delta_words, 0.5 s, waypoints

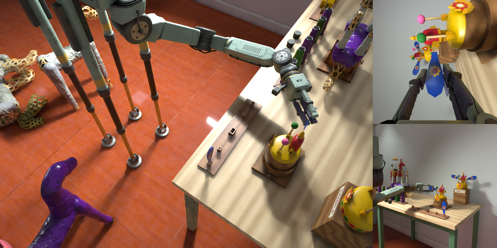R 398 723 495, 20 6 -98, 8 99 8, 35. Base. Camera 882, -2 84 55, 100 2 0

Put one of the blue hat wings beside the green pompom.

R left 5 up 5 near 9 tipaway 6 tipright 5 close 2 B500500500
